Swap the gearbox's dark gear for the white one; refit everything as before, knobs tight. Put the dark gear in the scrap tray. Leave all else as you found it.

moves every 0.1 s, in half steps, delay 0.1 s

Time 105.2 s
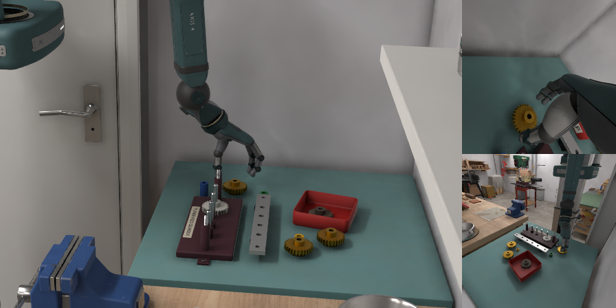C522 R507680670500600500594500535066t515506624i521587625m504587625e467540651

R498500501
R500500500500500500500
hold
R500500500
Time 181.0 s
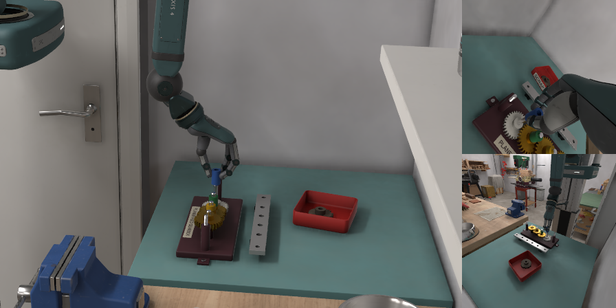C522 R496667639500600500599500511011t516532624i521558625m504559625e467525631

R500510500
R500506500
hold
hold
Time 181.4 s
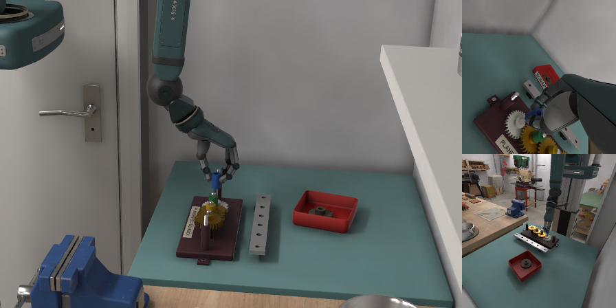C522 R496669639500600500599500511011t516532624i521558625m504559625e468528632

hold
R500520500
R500538500
R500544500
R500536500
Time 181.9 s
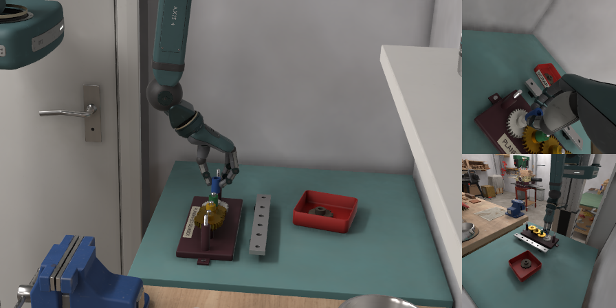C522 R496673639500600500599500511011t516532624i521558625m504559625e469532632

R499520498
hold
hold
R500502500
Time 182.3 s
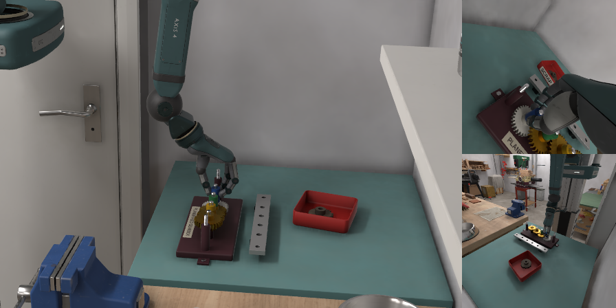C522 R496677639500600500599500511011t516532624i521558625m504559625e470537632

Rt502509497i499495498m500497499
R500500500t501503499i500498499m500499499
R500498500t500499500i500501500m500501500
Rt500497500i500503500m500503500
R500494500t500495500i500505500m500505500
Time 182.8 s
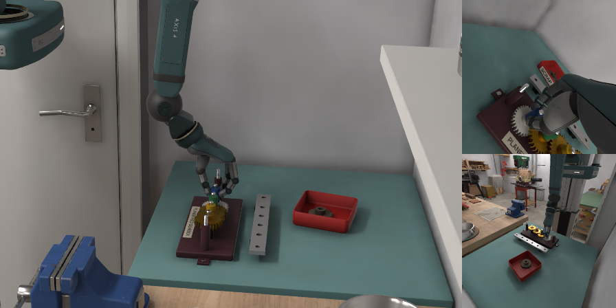C522 R496677639500600500599500511013t516531624i521559625m504560625e470536632

R500478500t500484500i500519500m500517500
R504462495500502500500t499487500i500517500
R528456477502508499500i500511500m500510500
R556460456502514499500
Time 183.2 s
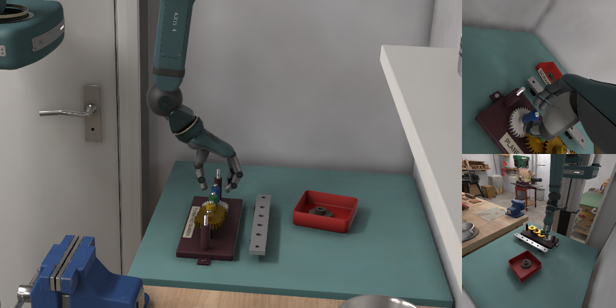C522 R497673638500600500599500511041t516519624i521574626m504574625e469532631

R575476443503518498500
R580496435503520498500
R579520436503518498500
R570538441502516496500
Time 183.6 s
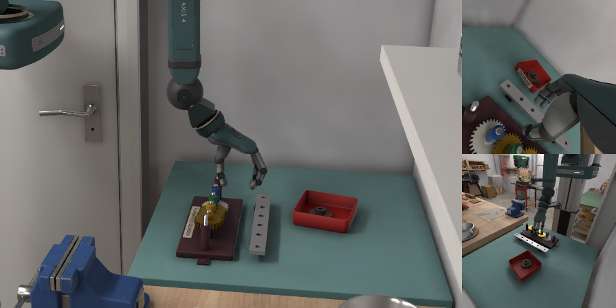C522 R511668628502600502600498498047t515516624i521577625m504577625e469529623

R546552460501510497500
R522552478
R507534492499502498500
hold
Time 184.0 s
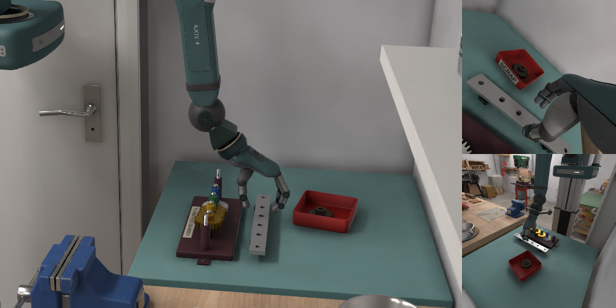C522 R521677620503600503600498491047t515516624i521577626m504577625e471540618

hold
R500500500500500500500
R500500500
R500502500t500506500i500495500m500495500
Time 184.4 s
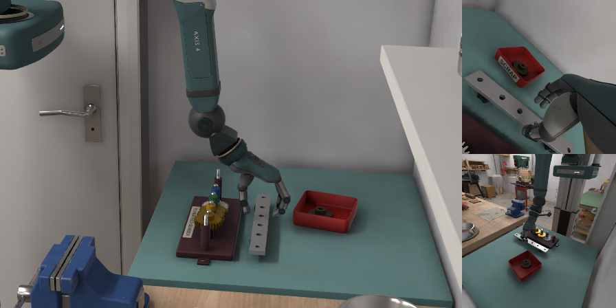C522 R521679619503600503599497490047t515516624i521577626m504577625e472541618

R500514500
R498528501t500505500i500495500m500495500
R498534501t500504500i500495500m500495500
R500530500t500504500i500495500m500495500
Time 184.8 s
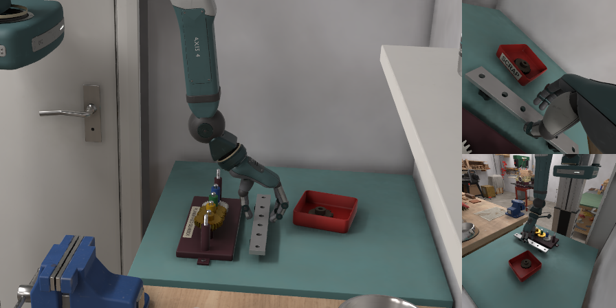C522 R521683619503600503599497490035t515521624i521572626m504572625e472544618

R500518500t500504500i500494500m500495500
Rt500504500i500494500m499500500
Rt500503499i500498499m500499499
Rt501510498i499494498m500497499
Rt501517496i499490497m500494499
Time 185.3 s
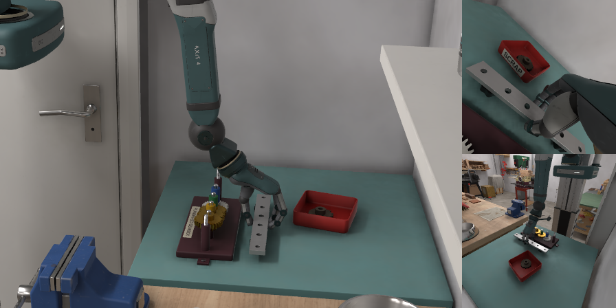C522 R521686619503600503599497490029t515524624i521567626m504568625e472548618

Rt501518495i499489497m500494498
Rt501519495i500488497m500493498
Ri500487497
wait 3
R498498501
R500484500
R500466500
